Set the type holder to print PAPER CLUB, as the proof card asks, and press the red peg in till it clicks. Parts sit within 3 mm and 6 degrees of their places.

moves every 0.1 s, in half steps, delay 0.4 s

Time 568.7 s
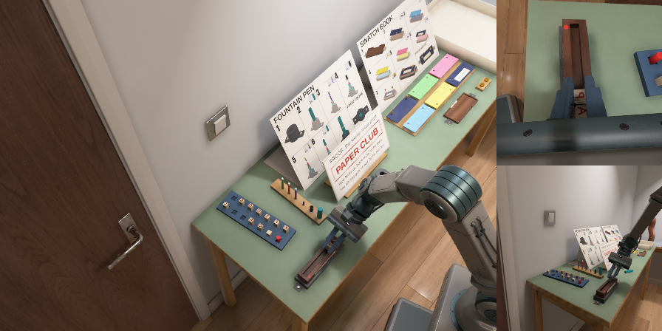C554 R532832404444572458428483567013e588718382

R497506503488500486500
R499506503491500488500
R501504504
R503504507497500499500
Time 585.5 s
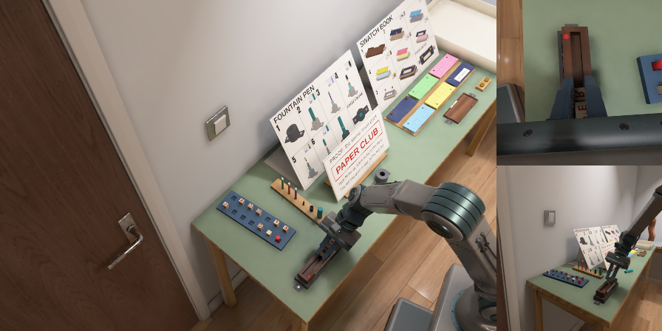C554 R528832399451581467428483567013e586716370

R498504505488500486500
R500504504491500488500
R502504506
R505506507497500499500
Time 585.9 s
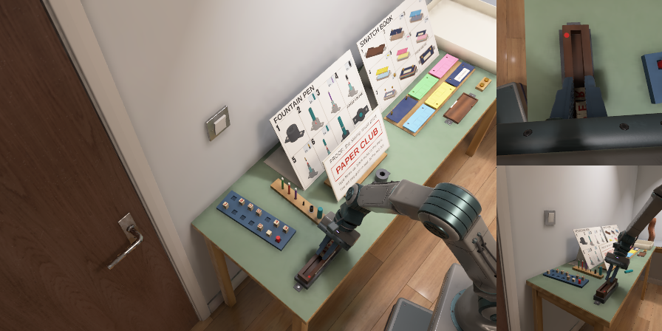C554 R528832399455582464427490567013e584718371

R504506505
R503506501
R500504500
hold
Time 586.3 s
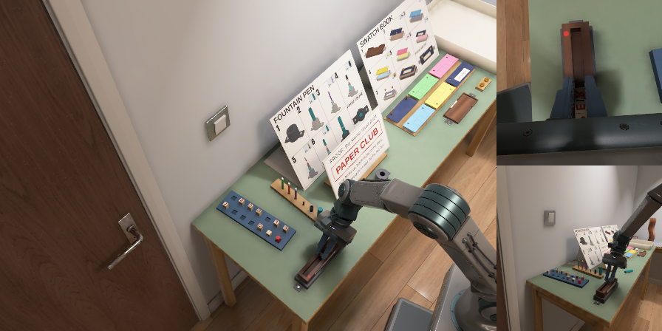C554 R528833400462583458426500568013e580721372

hold
R500502500500500500510
hold
hold
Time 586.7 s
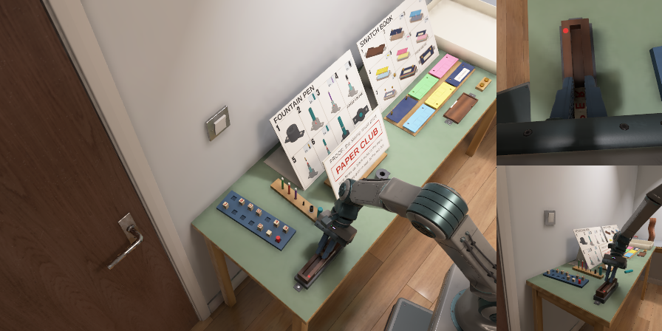C554 R528834401462582458426500568013e580721373

hold
R500490500
R500474500
R490464506502512499500
R471466518501532497500
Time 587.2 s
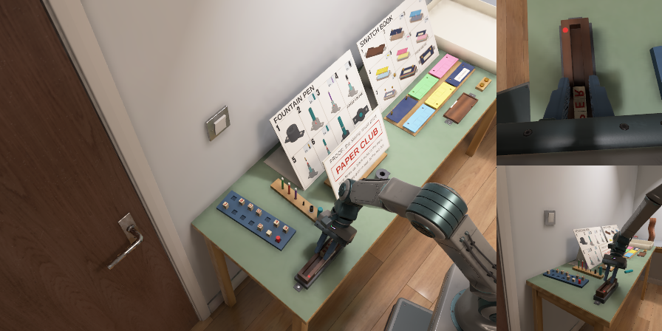C554 R528834401462582458426500568023e580721373

R451480528503552497500
R441494535503562497500e491500471
R437504536502566495500
R438510538502568495500
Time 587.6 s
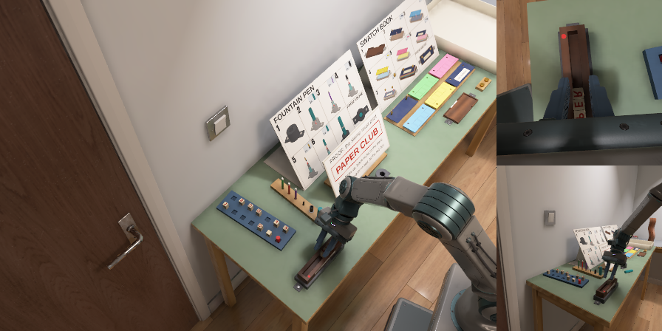C554 R527829402460583461430500572023e582719372

R436510539502570495500
R438510538502570495500
R436510539500568496500
R436510540500568496500
